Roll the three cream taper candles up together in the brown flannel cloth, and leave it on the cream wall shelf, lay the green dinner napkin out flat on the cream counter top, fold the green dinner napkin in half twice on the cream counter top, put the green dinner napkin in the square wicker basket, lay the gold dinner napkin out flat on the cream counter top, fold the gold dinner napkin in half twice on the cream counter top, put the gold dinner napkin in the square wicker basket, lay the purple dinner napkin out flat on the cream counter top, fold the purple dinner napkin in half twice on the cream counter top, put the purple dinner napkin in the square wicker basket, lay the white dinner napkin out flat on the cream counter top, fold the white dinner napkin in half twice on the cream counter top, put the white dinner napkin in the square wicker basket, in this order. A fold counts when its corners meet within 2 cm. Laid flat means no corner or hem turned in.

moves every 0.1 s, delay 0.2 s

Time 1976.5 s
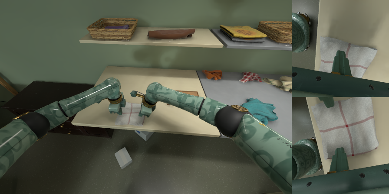C546 R490641349467594510512493599000e559575295 L458642351501600507511493599000e406584298 E506546

R500500497500500500521 L499500497500500500521
R499500494501500500540 L499500494501500500540
R499500490501500500536 L498500490501500500540
R498500487501500500526 L497501486501500500533
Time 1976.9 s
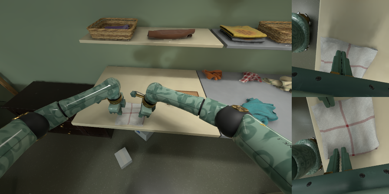C546 R489641348467594510512493599022e560575295 L458642350501600507511493599016e405584297 E506546

R497501484501500500500 L495502484501500500500
R498501483501500500522 L495502483501500499521
R498501483501499500500 L496502483501500499500
R498502485502499499512 L498502485502500500512
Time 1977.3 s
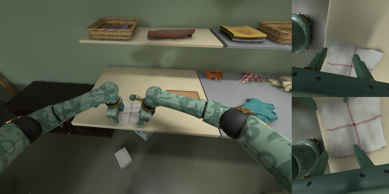C546 R488641342467593512512491599078e563576294 L456642344501600509511491599079e401584294 E506546

R499504487505500499500 L498504486505500500500
R499506488509500499513 L498506488509500499513
R499507490511500499500 L499507491511500499500
R499508493512500499500 L499508494512500499500
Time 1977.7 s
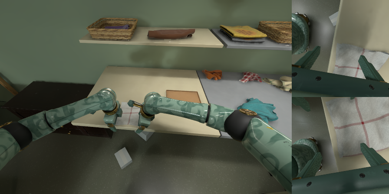C546 R488643336468593517511485598109e567577293 L455644338502599515511485598109e396586290 E506546

R500509498514500499500 L500509498514500499500
R500509502515500499500 L500509501515500498500
R500509502515500499500 L501509503515500498500
R500509503516500499500 L500509503516500499500
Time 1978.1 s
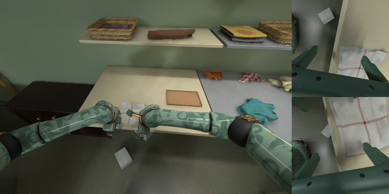C546 R487647334470589535510466594110e569581290 L455648336504594534510466594110e391589283 E506546

R500509503516500499500 L500509503516500499500
R500510503515500499500 L500510503515500498500
R500510503514500499500 L500510504514500498500
R500510504512500499500 L500510504512500499500
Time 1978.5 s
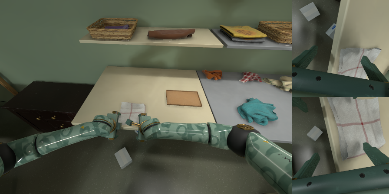C546 R488651336472579554509446583110e569588286 L455652338506584554509445583110e389593276 E506546

R501510505511500499500 L501511505511500499500
R501510505510500499500 L501510505510500499500
R500509503507500500500e495506496 L500509503507500499500
R500508502504500500500 L500508502504500500500
